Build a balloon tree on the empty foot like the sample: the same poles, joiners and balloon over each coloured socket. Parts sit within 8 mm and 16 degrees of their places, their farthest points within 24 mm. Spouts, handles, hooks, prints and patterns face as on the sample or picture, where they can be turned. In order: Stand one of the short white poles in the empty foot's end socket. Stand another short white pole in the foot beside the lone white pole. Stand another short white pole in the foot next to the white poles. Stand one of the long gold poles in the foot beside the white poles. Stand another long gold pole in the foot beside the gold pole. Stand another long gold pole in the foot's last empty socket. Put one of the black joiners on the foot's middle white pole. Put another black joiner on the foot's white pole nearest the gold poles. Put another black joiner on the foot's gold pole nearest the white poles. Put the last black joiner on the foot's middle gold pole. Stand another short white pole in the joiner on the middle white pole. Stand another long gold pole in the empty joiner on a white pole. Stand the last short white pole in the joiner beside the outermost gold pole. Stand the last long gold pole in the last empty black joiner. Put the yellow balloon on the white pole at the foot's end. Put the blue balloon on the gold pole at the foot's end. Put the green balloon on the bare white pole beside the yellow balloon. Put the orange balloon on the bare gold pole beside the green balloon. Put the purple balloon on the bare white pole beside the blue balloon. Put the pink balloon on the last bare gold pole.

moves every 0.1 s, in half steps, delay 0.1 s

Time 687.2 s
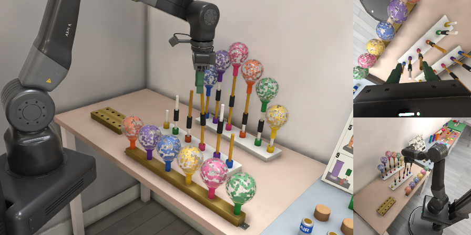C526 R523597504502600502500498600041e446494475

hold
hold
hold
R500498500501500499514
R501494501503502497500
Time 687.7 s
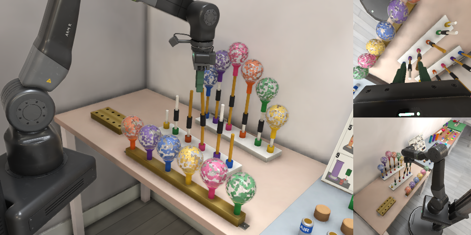C526 R523597504502600502500498600030e446494475

R503492505508504494500
R505492510515506492500
R506494511516506491500
R508496510516504491500
R505496507511504494500
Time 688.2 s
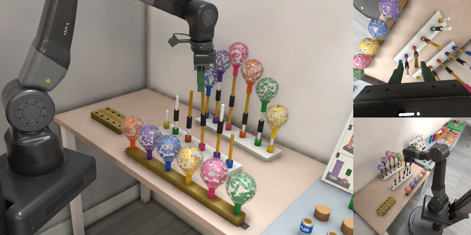C526 R525595506508599511503488599044e443492473

R501498501507504495500
hold
R497498500
hold
hold
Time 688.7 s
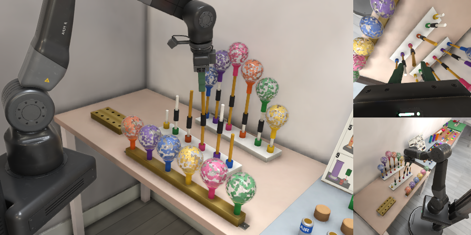C526 R526595507512598517505482598044e442492472

R500504503499500501500
R502510507496500502500
R505518510496500502500
R505524510
R502526507499500501500
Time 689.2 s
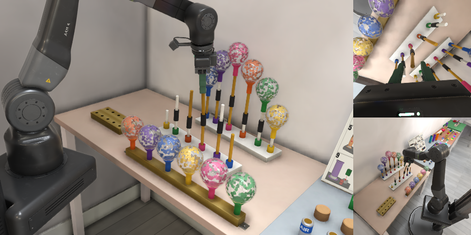C526 R527598508510598515505484599044e445493474

R499524504
R499516501
R499510501
hold
hold
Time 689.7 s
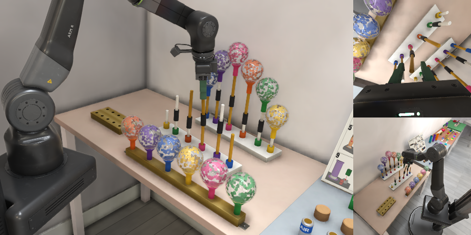C526 R528604509510598515505485599044e448495476

hold
R497498497500500500460
R499498499500500500460
R497498500500500500460
hold
R497498500501500499460
hold
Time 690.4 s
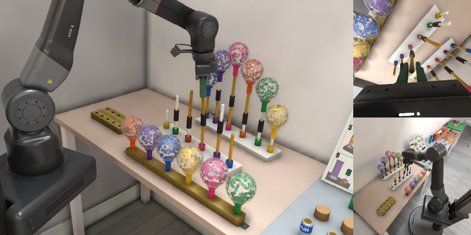C526 R528603510509598515505485599010e448495476

hold
R499498499
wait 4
R499498501497500500500
R500498503496500502500
R502498507495500503500
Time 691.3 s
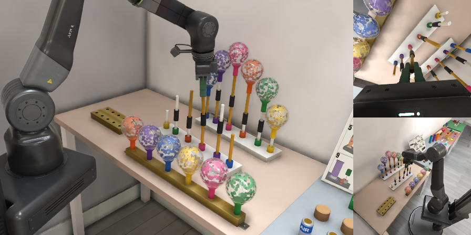C526 R528603510509599514505485599010e448495476

R505498510490500505500
R508498515488500508500
R509498516486500509500
R506498514488500508500
R505498512490500505500
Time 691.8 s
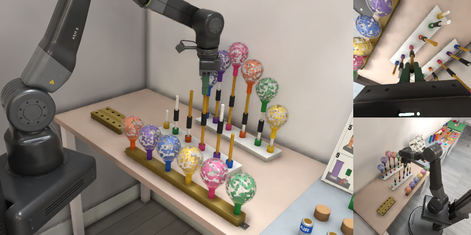C526 R530603513503600505506495600010e453498481

R503498508493500505500
R502498504
R499498501499500501500
hold
hold
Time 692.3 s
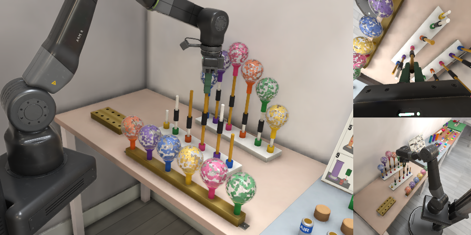C526 R531603515499600499506501600010e456501484

R497504500
R497508500
R496512499
R496518499
R497520500500500500500
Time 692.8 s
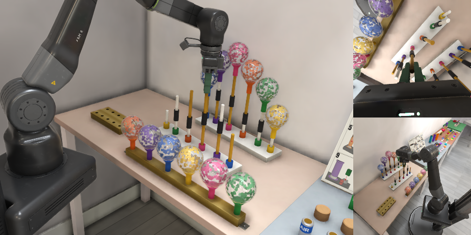C526 R531603515500600499506501600010e456501485

R499524499
R499526499
R499530499
hold
hold
R496522499
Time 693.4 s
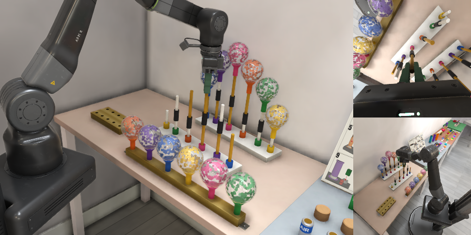C526 R531603515500600499506501600010e456501485

R496512499
R496504499
R497496497
R497494497
hold
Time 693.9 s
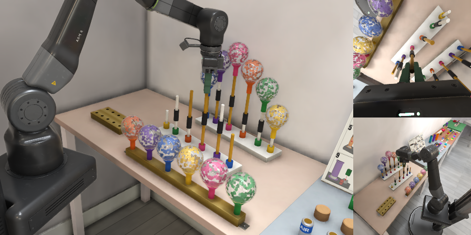C526 R531603515500600499506501600010e455501484

hold
R496498499500500500500
hold
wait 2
R497498497500500500520
hold
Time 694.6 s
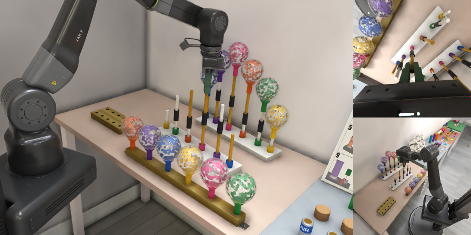C526 R531603515500600499506501600010e455501484

hold
R497498500
hold
hold
R497490497
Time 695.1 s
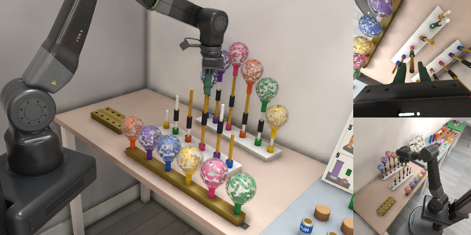C526 R531603515500600499506501600030e455501484

R497474497
R496456496
R488440489500498500500
R476446470500494500500
R459482441500490500500
